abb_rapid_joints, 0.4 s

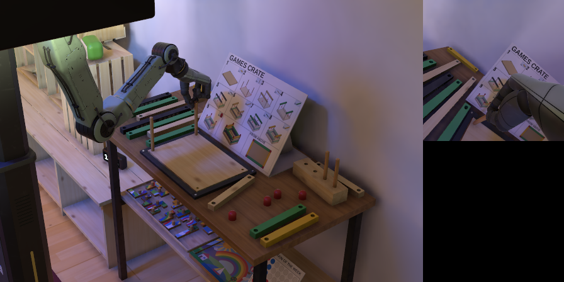R joints -15 11 105 -11 -81 14, 630 125 143, 1 -3 -100, 100 -2 1, 0, tips 21 45 147, 24 59 150, 8 53 84, -13 50 74. Torso joints 745. Base. Camera -606 -1615 1289, 51 68 -52, 80 -60 0
MoveAbsJ [-14.9,11.4,105.3,-10.8,-80.8,13.5], vmax, fine, tool0;
g_MoveTo 0.0;
Set_thumb [21.0,45.2,147.3];
Set_index [24.1,59.3,149.5];
Set_middle [8.3,53.3,83.5];
Set_ring [-13.5,50.3,74.4];
Set_torso [744.9];
Set_base [0.0,0.0,0.0];

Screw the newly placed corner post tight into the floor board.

MoveAbsJ [-14.5,11.2,105.5,-10.7,-80.9,13.3], vmax, fine, tool0;
g_MoveTo 5.7;
Set_thumb [21.2,38.0,148.2];
Set_index [20.8,71.4,151.5];
Set_middle [8.3,53.3,83.1];
Set_ring [-13.5,50.3,74.5];
